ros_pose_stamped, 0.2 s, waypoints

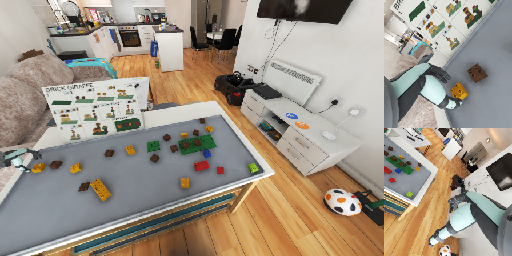R 308 -437 383, 0 0 -100, 100 0 0, 81, tips 13 -10 103, 18 89 104, 3 90 105. L 496 696 50, 0 0 -100, -98 -21 0, 51, tips 13 -8 104, 18 -71 105, 3 -71 105. Base. Head 0 31. Camera 187 0 552, 73 0 -68, 0 -100 0
right_pose: {position: {x: 0.3079, y: -0.4374, z: 0.3832}, orientation: {x: 0.707, y: 0.708, z: -0.002, w: 0.001}}
right_gripper: {position: 0.0806}
right_thumb: {thumb_x: 0.0126, thumb_y: -0.0103, thumb_z: 0.1033}
right_index: {index_x: 0.0178, index_y: 0.0890, index_z: 0.1043}
right_middle: {middle_x: 0.0034, middle_y: 0.0896, middle_z: 0.1053}
left_pose: {position: {x: 0.4965, y: 0.6955, z: 0.0495}, orientation: {x: 0.778, y: -0.629, z: 0.001, w: 0.002}}
left_gripper: {position: 0.0506}
left_thumb: {thumb_x: 0.0127, thumb_y: -0.0077, thumb_z: 0.1043}
left_index: {index_x: 0.0177, index_y: -0.0710, index_z: 0.1054}
left_middle: {middle_x: 0.0032, middle_y: -0.0708, middle_z: 0.1049}
base: {forward: 0.0000, left: 0.0000, turn_left: 0.000}
head: {pan: -0.002, tilt: 0.549}

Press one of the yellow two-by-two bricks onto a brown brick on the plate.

right_pose: {position: {x: 0.3080, y: -0.4371, z: 0.3833}, orientation: {x: 0.707, y: 0.708, z: -0.001, w: 0.000}}
left_pose: {position: {x: 0.4955, y: 0.6951, z: 0.0306}, orientation: {x: 0.778, y: -0.628, z: 0.000, w: 0.002}}
left_gripper: {position: 0.0410}
left_thumb: {thumb_x: 0.0127, thumb_y: -0.0087, thumb_z: 0.1043}
left_index: {index_x: 0.0177, index_y: -0.0690, index_z: 0.1054}
left_middle: {middle_x: 0.0032, middle_y: -0.0688, middle_z: 0.1049}
base: {forward: 0.0000, left: -0.0001, turn_left: 0.000}
